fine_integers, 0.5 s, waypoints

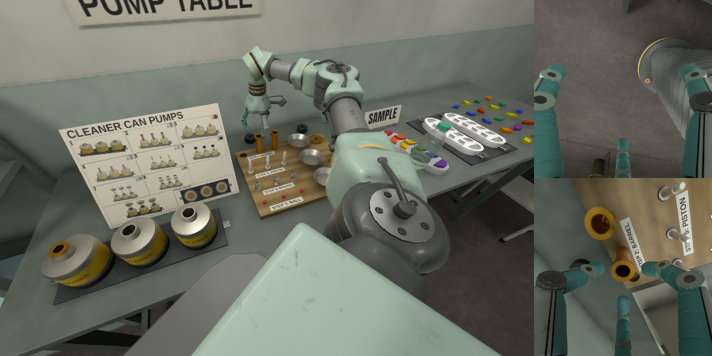R 527 -553 116, 0 0 -100, -13 99 0, 55, tips 0 -35 146, 30 18 146, -31 18 146. L 301 383 188, 0 0 -100, 33 -95 0, 142, tips 0 82 147, 71 -41 147, -71 -41 147. Base. Head -50 48. Camera 75 -61 568, 43 -52 -74, -77 -64 0
52651,-55344,11617,-2105,31324,24,5455,0,-3519,14640,3011,1771,14632,-3077,1809,14635,30118,38263,18831,30974,5187,-67,14210,0,8201,14657,7110,-4105,14652,-7109,-4104,14653,0,0,0,-8770,8361

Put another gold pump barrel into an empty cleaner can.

52795,-55291,8893,-2111,31327,7,4524,0,-2848,14640,2479,1452,14633,-2534,1483,14634,30113,38251,18838,30969,5189,-70,14210,0,8202,14656,7110,-4105,14652,-7109,-4104,14653,5,4,1,-8768,8361
